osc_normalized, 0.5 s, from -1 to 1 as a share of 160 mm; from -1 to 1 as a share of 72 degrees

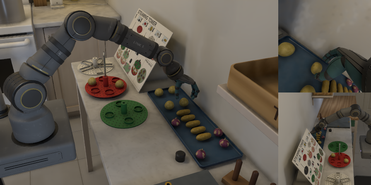R 640 23 52, -1 0 -100, 98 -21 -1, 49, tips 13 9 105, 18 71 106, 3 70 106. Base. Camera 145 -779 639, 29 80 -53, 94 -34 1

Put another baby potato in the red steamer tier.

[0.001, 0.002, -0.125, 0.000, 0.000, 0.000, 0.14, 0.001, 0.029, 0.000, 0.000, -0.028, 0.000, 0.000, -0.054, 0.000, 0.000, 0.000, 0.000]
